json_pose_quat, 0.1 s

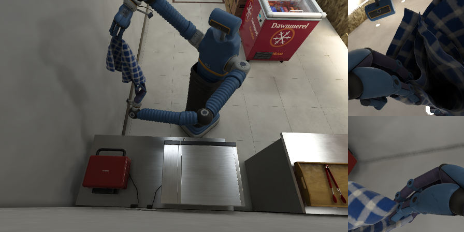R 743 -139 1707, 43 -34 -84, 79 59 17, 0, tips 15 28 144, 25 43 143, 5 43 144, -10 42 138. L 760 -64 1454, 2 -39 92, 99 -14 -8, 3, tips 15 -34 144, 23 -52 141, 6 -52 142, -9 -34 61. Camera 1007 640 2267, -30 -37 -88, -77 64 0
{"right": {"position": [0.743, -0.139, 1.707], "rotation": [0.282, 0.451, 0.845, -0.049], "gripper": 0.000, "thumb": [0.015, 0.028, 0.144], "index": [0.025, 0.043, 0.143], "middle": [0.005, 0.043, 0.144], "ring": [-0.010, 0.042, 0.138]}, "left": {"position": [0.760, -0.064, 1.454], "rotation": [0.636, 0.121, 0.160, -0.745], "gripper": 0.003, "thumb": [0.015, -0.034, 0.144], "index": [0.023, -0.052, 0.141], "middle": [0.006, -0.052, 0.142], "ring": [-0.009, -0.034, 0.061]}}

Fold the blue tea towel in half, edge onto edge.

{"right": {"thumb": [0.017, 0.062, 0.139], "index": [0.017, 0.026, 0.133], "middle": [0.005, 0.033, 0.137], "ring": [-0.010, 0.042, 0.137]}, "left": {"gripper": 0.002, "thumb": [0.015, -0.033, 0.144], "index": [0.023, -0.051, 0.141], "middle": [0.006, -0.051, 0.142], "ring": [-0.009, -0.033, 0.065]}}
